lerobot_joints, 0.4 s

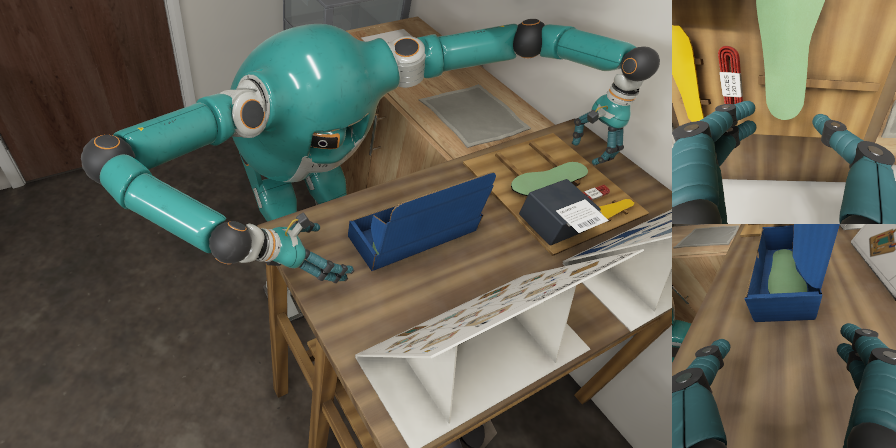R joints 60 102 -30 109 154 -59 14, 466 -226 916, 6 84 -53, 100 -7 0, 116, tips 0 -67 146, 12 66 147, -12 66 147. L joints 113 94 -65 72 101 -105 3, 532 498 949, 0 -5 -100, -100 8 0, 60, tips 0 39 145, 12 -38 147, -12 -38 147. Torso joints 328. Base. Camera 992 -602 1716, -54 40 -74, 53 84 7
{"right_j1.pos": 59.5, "right_j2.pos": 101.9, "right_j3.pos": -29.7, "right_j4.pos": 108.8, "right_j5.pos": 154.3, "right_j6.pos": -58.7, "right_j7.pos": 14.2, "right_grip.pos": 92, "right_thumb_x.pos": 0.0, "right_thumb_y.pos": -67.0, "right_thumb_z.pos": 145.6, "right_index_x.pos": 11.5, "right_index_y.pos": 66.2, "right_index_z.pos": 146.6, "right_middle_x.pos": -11.5, "right_middle_y.pos": 65.7, "right_middle_z.pos": 147.0, "left_j1.pos": 113.0, "left_j2.pos": 93.9, "left_j3.pos": -65.4, "left_j4.pos": 71.8, "left_j5.pos": 101.0, "left_j6.pos": -105.0, "left_j7.pos": 2.6, "left_grip.pos": 47, "left_thumb_x.pos": 0.0, "left_thumb_y.pos": 39.3, "left_thumb_z.pos": 145.4, "left_index_x.pos": 11.5, "left_index_y.pos": -37.7, "left_index_z.pos": 146.7, "left_middle_x.pos": -11.5, "left_middle_y.pos": -37.6, "left_middle_z.pos": 146.5, "t1.pos": 328.3, "forward.pos": 0.0, "left.pos": 0.0, "turn_left.pos": 0.0}

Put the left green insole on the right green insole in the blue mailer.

{"right_j1.pos": 59.5, "right_j2.pos": 101.9, "right_j3.pos": -29.7, "right_j4.pos": 108.8, "right_j5.pos": 154.3, "right_j6.pos": -58.7, "right_j7.pos": 14.2, "right_grip.pos": 92, "right_thumb_x.pos": 0.0, "right_thumb_y.pos": -67.0, "right_thumb_z.pos": 145.6, "right_index_x.pos": 11.5, "right_index_y.pos": 66.4, "right_index_z.pos": 146.8, "right_middle_x.pos": -11.5, "right_middle_y.pos": 66.1, "right_middle_z.pos": 146.9, "left_j1.pos": 108.4, "left_j2.pos": 94.8, "left_j3.pos": -65.9, "left_j4.pos": 74.7, "left_j5.pos": 102.0, "left_j6.pos": -99.8, "left_j7.pos": 3.2, "left_grip.pos": 53, "left_thumb_x.pos": 0.0, "left_thumb_y.pos": 42.3, "left_thumb_z.pos": 145.4, "left_index_x.pos": 11.5, "left_index_y.pos": -41.7, "left_index_z.pos": 146.7, "left_middle_x.pos": -11.5, "left_middle_y.pos": -41.6, "left_middle_z.pos": 146.5, "t1.pos": 328.3, "forward.pos": -0.2, "left.pos": -0.1, "turn_left.pos": 0.0}
